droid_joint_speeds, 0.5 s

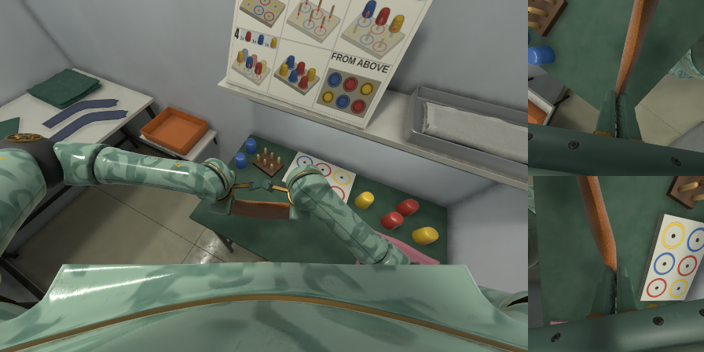R joints 12 14 -45 121 61 -141 18, 322 -94 209, 24 -3 -97, 97 -8 24, 4. L joints 67 33 -104 120 71 -92 28, 340 103 209, 25 -3 -97, -96 10 -25, 4. Torso joints 523. Base. Head 0 58. Camera 90 0 747, 53 0 -85, 0 -100 0

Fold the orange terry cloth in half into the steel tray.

[0.01, 0.00, 0.00, -0.01, 0.00, 0.01, 0.00, 0.98, 0.00, 0.00, 0.00, 0.00, 0.00, 0.00, 0.00, 0.98, 0.000, 0.000, 0.000, 0.000, 0.00, 0.00]
